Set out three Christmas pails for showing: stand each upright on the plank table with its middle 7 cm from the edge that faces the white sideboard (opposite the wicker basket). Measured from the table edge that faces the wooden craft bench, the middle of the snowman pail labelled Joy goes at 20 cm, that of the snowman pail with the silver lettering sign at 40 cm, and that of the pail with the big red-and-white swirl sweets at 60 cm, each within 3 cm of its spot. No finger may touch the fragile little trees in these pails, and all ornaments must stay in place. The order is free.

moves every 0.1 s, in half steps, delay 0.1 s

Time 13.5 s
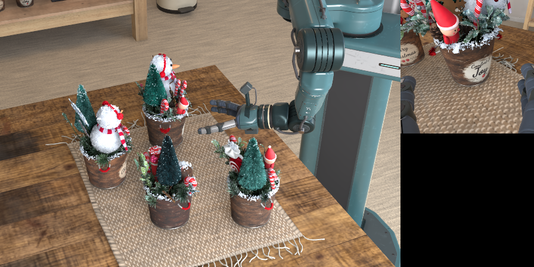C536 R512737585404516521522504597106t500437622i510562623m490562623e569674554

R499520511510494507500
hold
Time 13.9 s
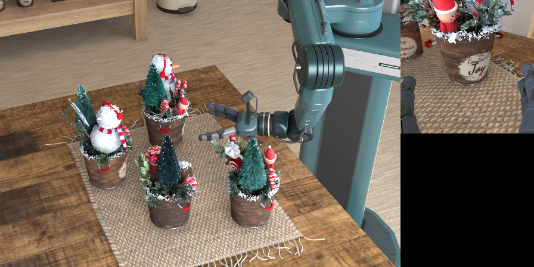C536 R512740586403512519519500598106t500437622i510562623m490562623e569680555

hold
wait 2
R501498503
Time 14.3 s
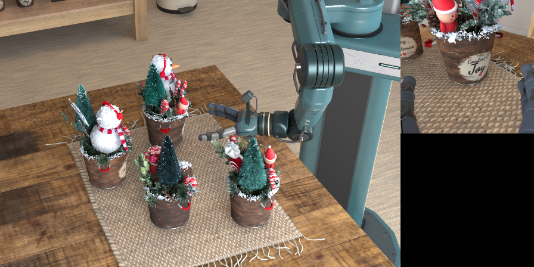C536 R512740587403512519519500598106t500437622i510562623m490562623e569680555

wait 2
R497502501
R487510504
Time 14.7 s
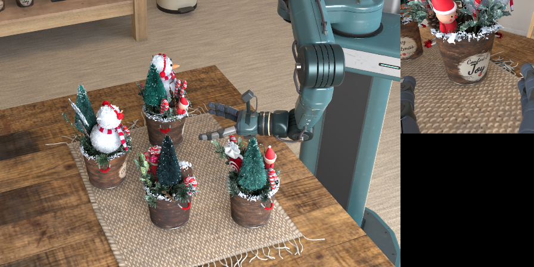C536 R512740587403512519519500598106t500437622i510562623m490562623e569680555

R471518508
R453526507e431516534
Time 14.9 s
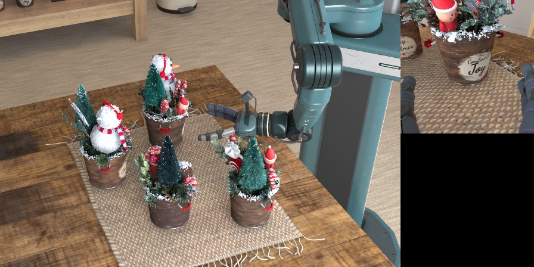C536 R510741587403512519520500598106t500437622i510562623m490562623e564681556

R440530512e416516549
R433520513
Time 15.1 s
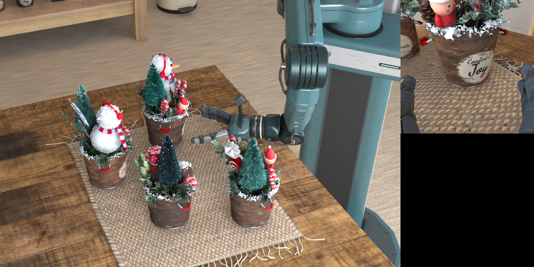C536 R506743587403512520520500598106t500437622i510562623m490562623e560682559

R433510513
R442504513
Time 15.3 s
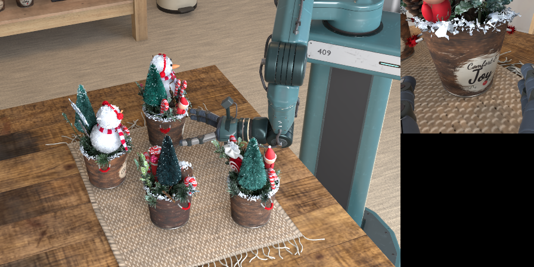C536 R497746589403512520520500598106t500437622i510562623m490562623e546684567

R452500511
R464500508
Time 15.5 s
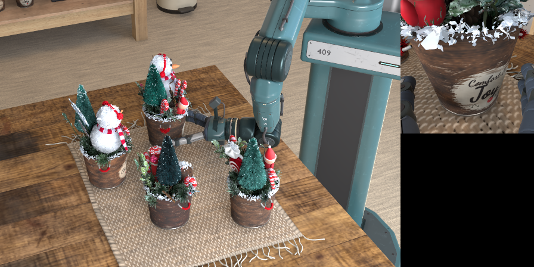C536 R490747591403512520520500598106t500437622i510562623m490562623e540683571

R476498508
R487498503
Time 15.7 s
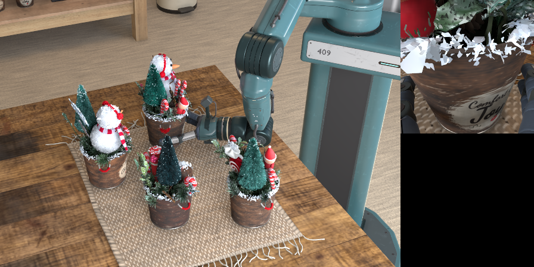C536 R487747591403512520520500598106t500437622i510562623m490562623e538683572

hold
hold
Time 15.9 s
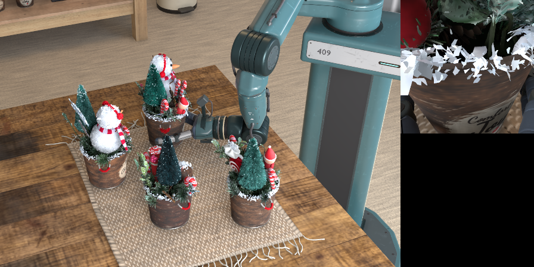C536 R485746592403512519520500598106t500437622i510562623m490562623e537683574

Rt500504500i500496500m500496500
Rt500505500i500495500m500495500
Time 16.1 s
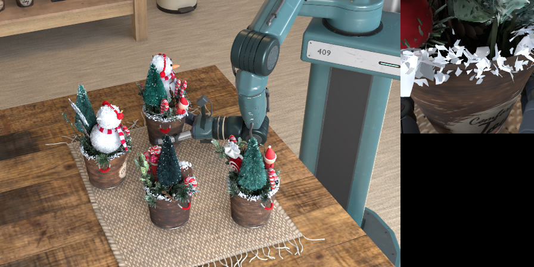C536 R485746591403512519520500598106t500437622i510562623m490562623e537683574

hold
Rt500504500i500496500m500496500
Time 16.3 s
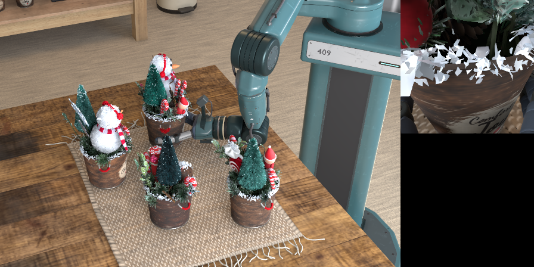C536 R485746591403512519519500598099t500443623i510556624m490556624e537683574

Rt500504500i500496500m500496500
Ri500496500m500496500
Rt500503500i500496500m500496500
Rt500503500i500496500m500496500
Ri500496500m500496500
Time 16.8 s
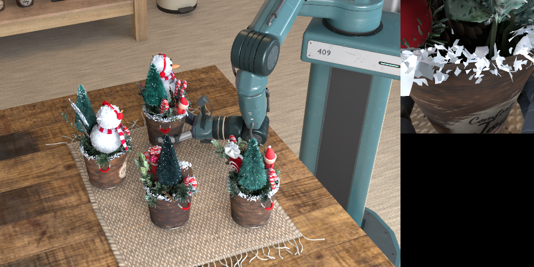C536 R485746591403512519519500598093t500446623i510552624m490552624e537683574

Rt500500499i500501500m500496500
Rt500498500m500496500
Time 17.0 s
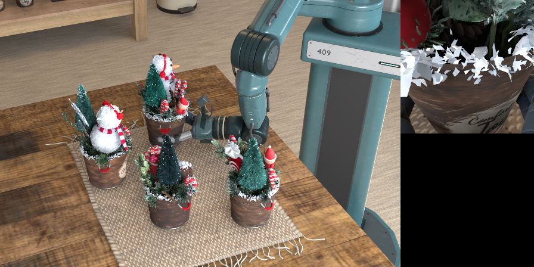C536 R485747591403512519519500598091t500446622i510552623m490550624e537683574

Rt500506501i500495500
Rt500520502i500485501m500488501
Rt500532500i500476501m500480501
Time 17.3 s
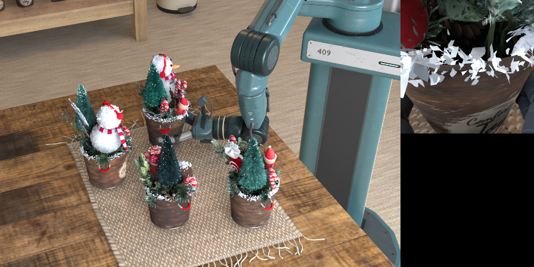C536 R485747591403512519520500598091t500445622i510552623m490549623e537683574

Rt500533499i500476500m500476500
Rt500533498i500473500m500474500
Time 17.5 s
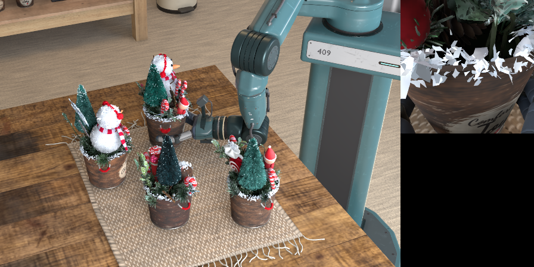C536 R485747591403512519519500598086t500450623i510550623m490549623e537683574

Rt500532498
R502490501
R502480501
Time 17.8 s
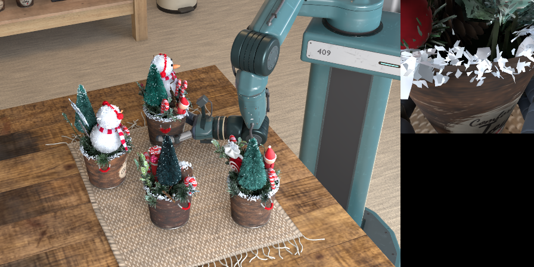C536 R485746591403512519519500598086t500450622i510550623m490549623e537682573

R502474501
R502472501
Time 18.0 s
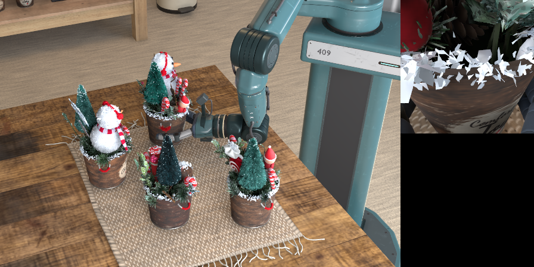C536 R485745591403512519519500598086t500450622i510550623m490549623e537681573

R502482501
R502492501
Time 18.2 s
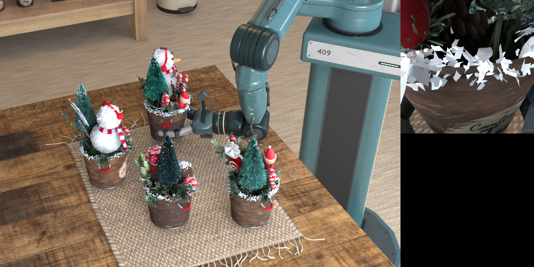C536 R485741591403512519519500598085t500451622i510550623m490549623e536678572

hold
hold
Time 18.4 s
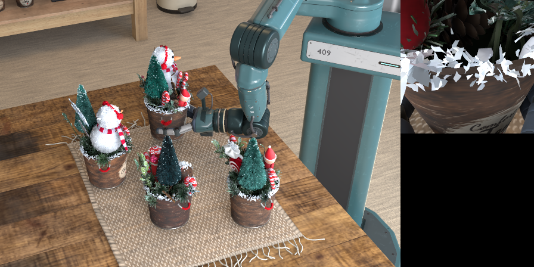C536 R485741591403512519519500598085t500451622i510550623m490549623e536677572

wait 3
R503498499
hold
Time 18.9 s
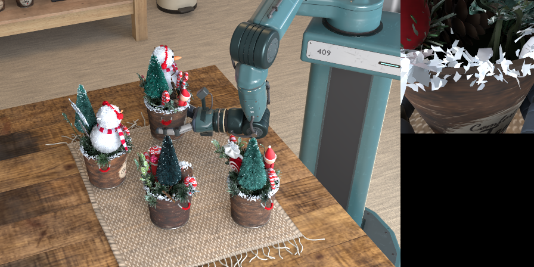C536 R485741591403512519520500598085t500451622i510550623m490549623e536678572

hold
hold
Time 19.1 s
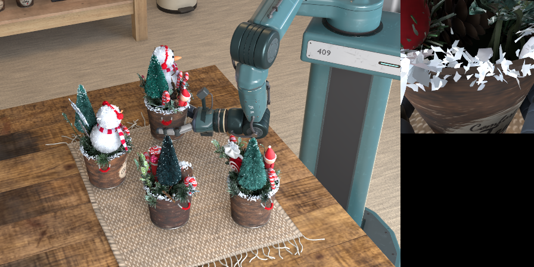C536 R486741591403512519519500598085t500451622i510550623m490549623e536678572

R513498514500506500500
R526498529500510500500
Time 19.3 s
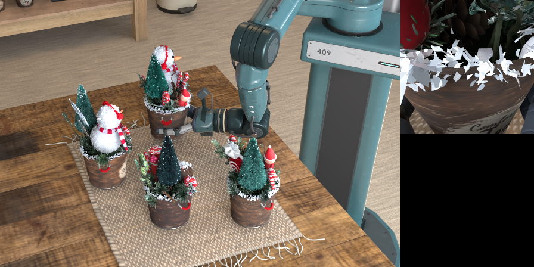C536 R487741593403512521521500598085t500451622i510550623m490549623e537678572

R540498545500516500500
R551498558500522500500
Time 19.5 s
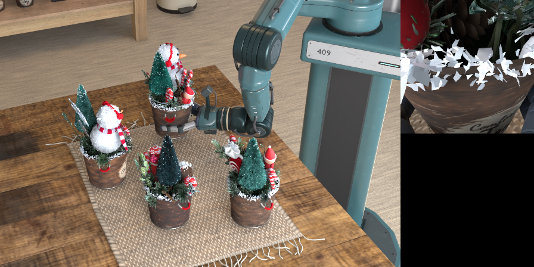C536 R491741597404512526527500596085t500451622i510550623m490549623e539678570

R561500570500524500500e540510484
R567500575500526500500
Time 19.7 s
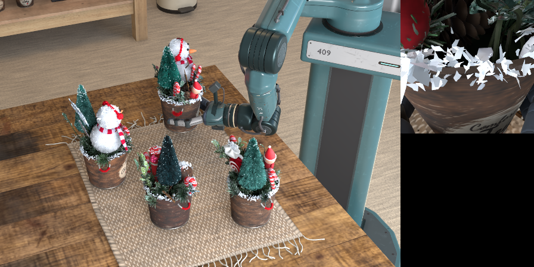C536 R497741605407512535535500594085t500451622i510550623m490549623e543680568

R568498578500528500500
R569498576500530500500
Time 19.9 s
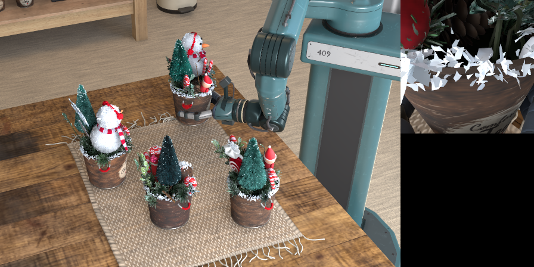C536 R505741614411512544544500590085t500451622i510550623m490549623e549682566

R571500577500530500500
R568502573500528500500e569526484
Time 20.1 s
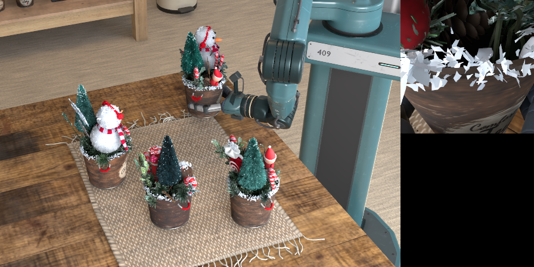C536 R512741622416512553553501585085t500451622i510550623m490549623e555685563

R559510564500526500500e564530495
R548516554501522498500
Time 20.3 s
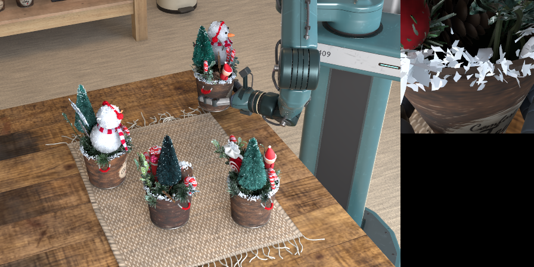C536 R517742628420512559559501581085t500451622i510550623m490549623e560686563

R532518534501514498500
R517516515
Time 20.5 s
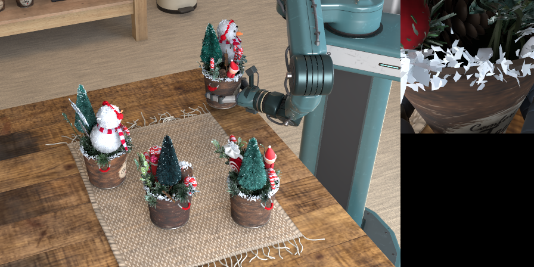C536 R523744633424512564565500576085t500451622i510550623m490549623e569692563

R506514505500504500500
R501512503
